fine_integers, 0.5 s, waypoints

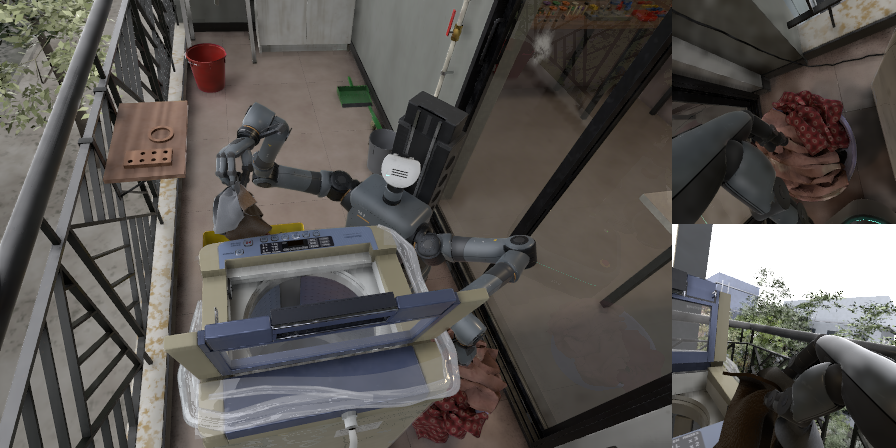R 556 -220 995, 50 53 -68, 84 -9 54, 0, tips 27 39 123, 25 62 127, 6 49 117, -13 46 114. L 325 450 574, -28 -51 -81, -2 -84 53, 90, tips 17 8 123, 28 -97 126, 6 -101 125, -17 -101 121. Base. Camera 999 416 1770, -52 -36 -77, -65 76 9
55618,-22040,99528,19528,21094,12435,28,2750,3869,12317,2479,6201,12702,560,4892,11661,-1264,4622,11385,32510,44991,57417,25576,-1300,-3558,9028,1669,779,12345,2811,-9678,12626,560,-10120,12482,-1743,-10082,12098,0,0,0

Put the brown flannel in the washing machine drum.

56111,-12468,110085,18339,21450,13665,0,2481,4857,11954,2406,5597,12549,560,4375,11323,-1296,4621,11386,32508,44994,57419,25564,-1299,-3552,9039,1675,787,12366,2874,-10093,12454,560,-10079,12505,-1760,-10056,12086,-1,0,2
